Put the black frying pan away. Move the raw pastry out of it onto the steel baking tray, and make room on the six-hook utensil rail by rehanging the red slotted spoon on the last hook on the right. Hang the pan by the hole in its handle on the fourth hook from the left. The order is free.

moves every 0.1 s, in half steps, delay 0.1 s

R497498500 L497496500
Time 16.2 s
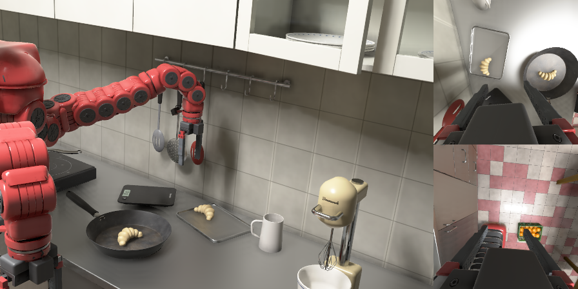C518 R434644425500600500442500419080e406582464 L489652657500600500442500419080e443587640

L501500504501502502500
L505508512504504502496
L512520527508508504500e534498490
L520534543514512504496e548506486
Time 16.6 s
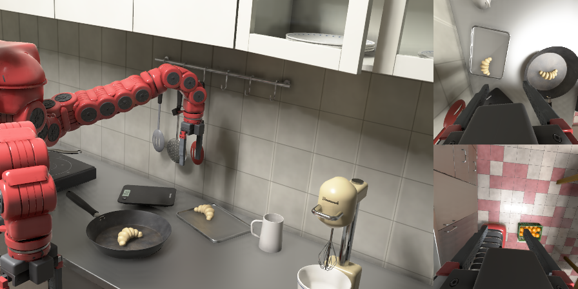C518 R434644425500600500442500419080e406582464 L490653659499600501441500420076e445586639

L531544560521516506500e562516477
L540552573528522505497e569532471
L542544579537526503500e563542466
L538522577540528501497e543552470
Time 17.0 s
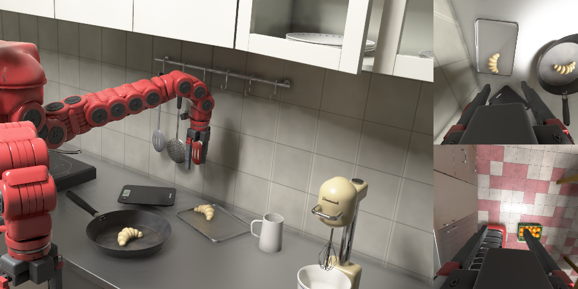C518 R434644425500600500442500419080e406581464 L495660668496599511434506425069e452588637

R494498499 L533496571544526497500e520556473
L523476562544526497497
L515466553543526496500
L510458544543526496497
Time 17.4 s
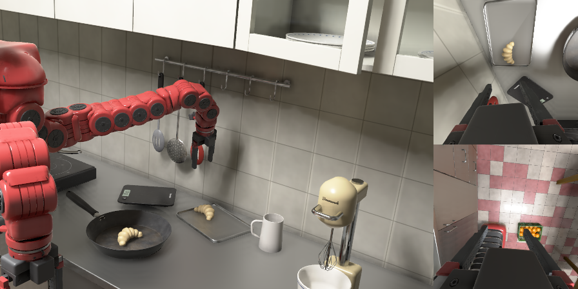C518 R434644425500600500442500419080e406581465 L500660680500594534424522439063e457596633

R497498500 L506460532543526496500
L502456527543526496500
R497498500e502496499 L498452523541526497500e456532472
Re502502499 L494454518541526497495e455538467
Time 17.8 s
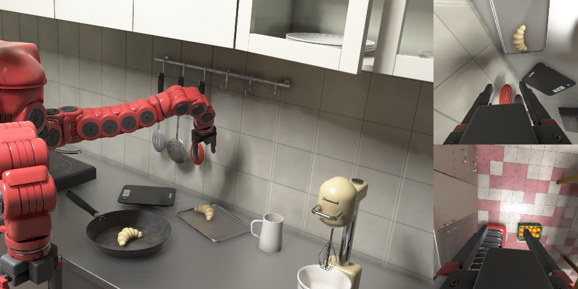C518 R434644425500600500442500419080e406581464 L502654685508583555417536458060e451602630

L499452508539526497500e469558456
L498456504533520499500e492574437
L493460504527516498500e509580430
L484472506524512501500e517578426
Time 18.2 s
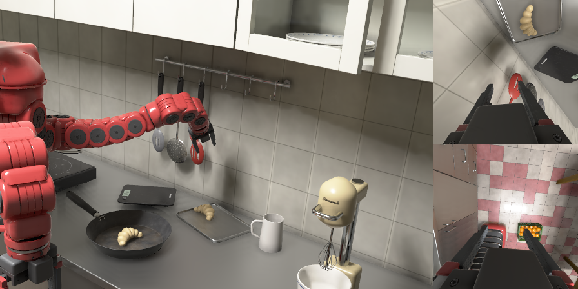C518 R434644425500600500442500419080e406582464 L502646686519569569413544480055e446613620

L478470505528514503500e516574416
L475462505534518503495e513568409
L473454502541522505500e509562404
L470452501542522507493e504554411
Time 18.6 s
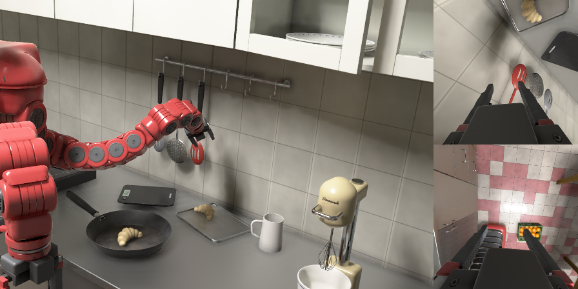C518 R434644425500600500442500419080e406582465 L500641688525560576411546493053e447622611

L469450500543524508500e499548418
R497498500 L469448500545522510500e497542427
L469446500545522510500e490534435
L469444500543520511500e489528446
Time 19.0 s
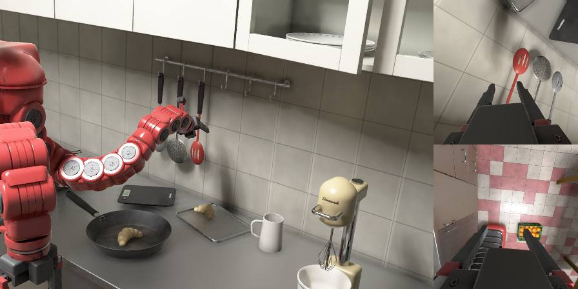C518 R434644425500600500442500419080e406582465 L495632688535540585410540518048e446630595

Re503498497 L474460500533514509500e496530467
Re502498499 L484474500521508506500e505534488
hold
Re502496499 Le513534513
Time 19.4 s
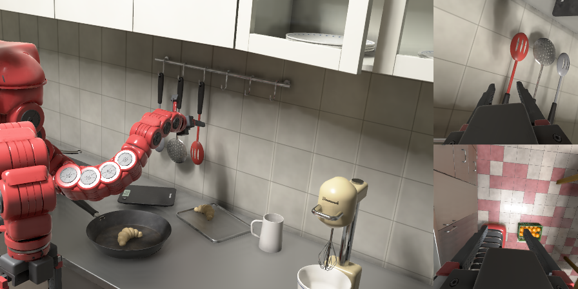C518 R434644425500600500442500419080e406582465 L492628688539530587410533529048e446634592

Le510532518
Le509534524
L496492498e508532525
Le505528527
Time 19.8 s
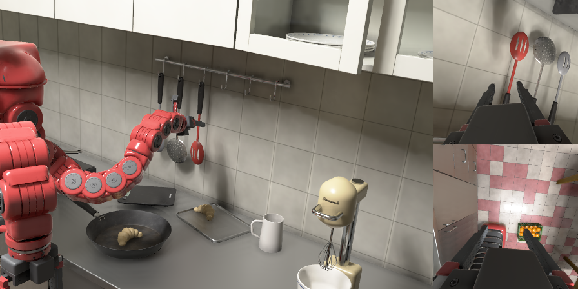C518 R434644425500600500442500419080e406581465 L492628688539529587410533529048e447638594

Le500526528
Le496524529
Le494522531
Le490520532
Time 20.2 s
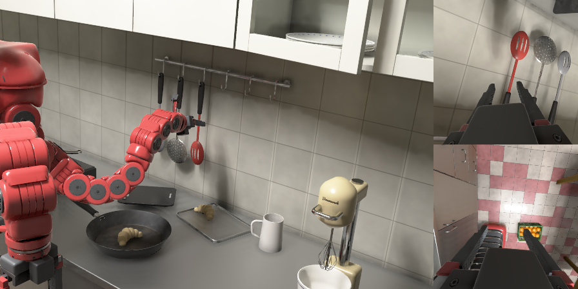C518 R434644425500600500442500419080e406582465 L492627688539529587410533529048e447642598

Le488518533
Le486516533
Le484512534
Le481510534
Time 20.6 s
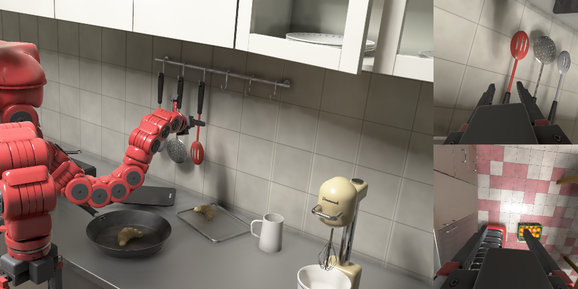C518 R434644425500600500442500419080e406582465 L492627688539529587410533529048e445646605

Le480506535
Le478504533
Le478500533
Le477498532
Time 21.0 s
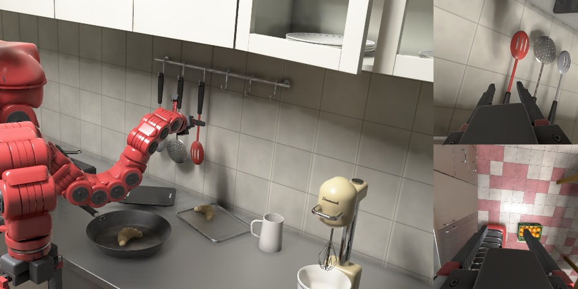C518 R434644425500600500442500419080e406582464 L492627688539529587410533529048e441646611

Le474496532
Le475492529
Le472490529
Le472486529
